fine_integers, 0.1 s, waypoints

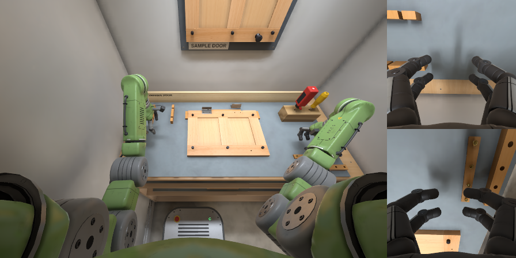R 435 -557 74, 0 1 -100, -100 -6 0, 37, tips 18 -26 130, 18 26 131, -18 26 131, -18 -26 130. L 535 215 102, 0 0 -100, -100 0 0, 69, tips 19 42 147, 18 -43 146, -18 -43 147, -18 42 146. Base. Head 0 56. Camera 105 -2 707, 56 0 -83, 0 -100 0
43494,-55722,7436,-22867,21452,147,3678,1842,-2649,13048,1842,2629,13057,-1842,2631,13057,-1842,-2610,13038,53524,21498,10213,22165,-22260,-2,6905,1850,4245,14653,1842,-4261,14647,-1842,-4277,14655,-1842,4182,14614,0,0,0,-16,9775

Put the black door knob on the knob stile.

42684,-58592,7390,-22749,21641,60,3697,1841,-2632,13040,1842,2638,13049,-1842,2604,12990,-1842,-2600,13026,53525,21494,10208,22223,-22289,-35,6803,1850,4204,14641,1842,-4235,14648,-1842,-4304,14646,-1842,4209,14614,-11,37,4,-43,9737
